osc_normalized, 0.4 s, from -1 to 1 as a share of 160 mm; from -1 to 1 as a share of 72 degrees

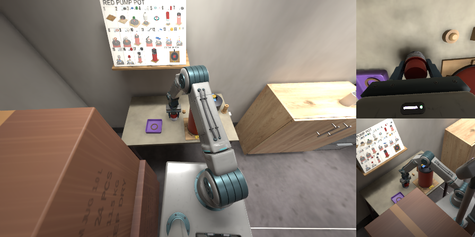R 580 210 731, -1 0 -100, 9 -100 0, 57. Base. Head 2 54. Camera -4 153 1512, 58 2 -81, 4 -100 0

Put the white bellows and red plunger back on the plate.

[-0.002, -0.006, 0.118, 0.000, 0.000, 0.000, 0.02, 0.000, 0.000, 0.000, 0.000, 0.000]
